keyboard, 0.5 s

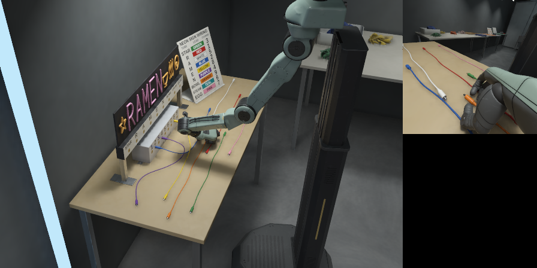R 35 1456 1964, -3 87 48, 99 -3 12, 14, tips 23 34 128, 23 80 130, 8 53 89, -14 48 80. Base. Camera 2305, 0 59 81, 100 0 0

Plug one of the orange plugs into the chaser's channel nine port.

> w1 x7 thumb -1 4 0 index 0 -5 0
